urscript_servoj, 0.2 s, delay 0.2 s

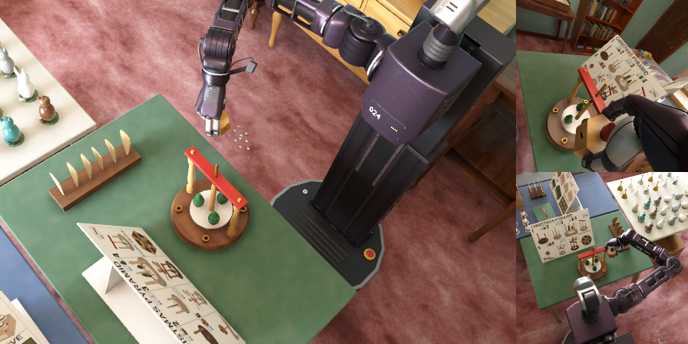R joints 91 84 -88 117 96 -65 3, 407 -286 295, -19 0 -98, 84 53 -16, 50, tips 13 8 105, 20 71 105, 5 71 105, -9 35 47, -18 34 43. Torso joints 739. Base. Camera 925 205 1284, -43 -28 -86, -72 68 14
servoj([1.5818, 1.4621, -1.5290, 2.0456, 1.6743, -1.1260, 0.0467])
rq_move(96)
set_thumb([0.013, 0.008, 0.105])
set_index([0.020, 0.071, 0.105])
set_middle([0.005, 0.071, 0.105])
set_ring([-0.009, 0.035, 0.047])
set_little([-0.018, 0.034, 0.043])
set_torso([0.739])
set_base([0.000, 0.000, 0.0000])

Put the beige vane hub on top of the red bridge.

servoj([1.7047, 1.2182, -1.5725, 2.0395, 1.4909, -1.0738, 0.3396])
rq_move(141)
set_thumb([0.014, 0.032, 0.100])
set_index([0.019, 0.059, 0.105])
set_middle([0.005, 0.059, 0.103])
set_ring([-0.008, 0.034, 0.048])
